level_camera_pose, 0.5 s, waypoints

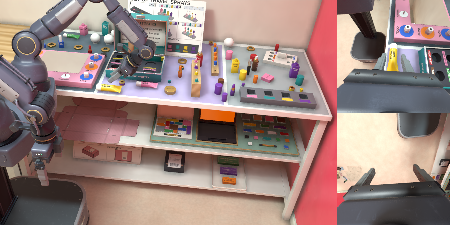R -317 821 784, 0 100 0, 8 0 100, 110. L -214 890 1417, -70 70 9, 12 -1 99, 42. Base. Camera 1749, 3 61 80, 100 -5 0
R421705446500600500508500600110 L446723604430570509512499599042 B500500500

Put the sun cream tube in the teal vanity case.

L438738605430571507510500600042
